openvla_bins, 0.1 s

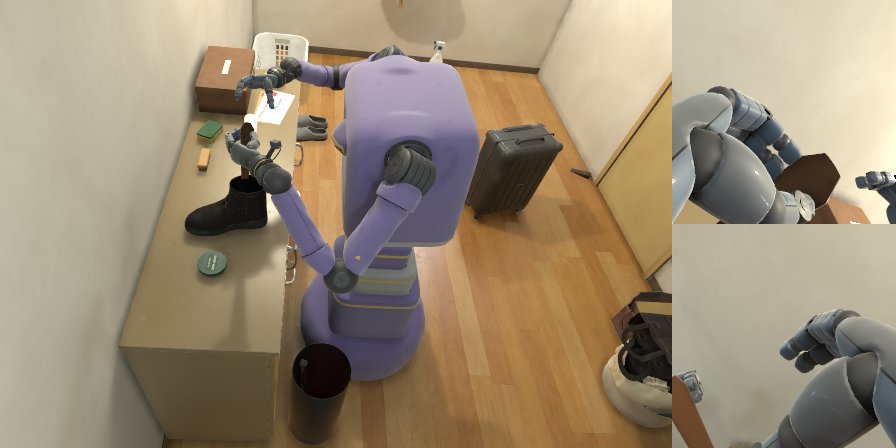R -240 -371 1403, -7 91 -40, -90 -23 -37, 83, tips 17 -11 104, 26 92 107, 7 92 107. L -250 -242 1282, -4 -68 73, 99 4 10, 22, tips 17 -19 106, 26 -57 106, 7 -57 106. Camera 1985, 11 -66 -75

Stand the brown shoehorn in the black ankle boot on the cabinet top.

128 128 128 128 128 128 255 128 128 128 128 128 128 128 128 128 128 130 130 129 127 127 23 128 128 128 128 128 128 128 128 128
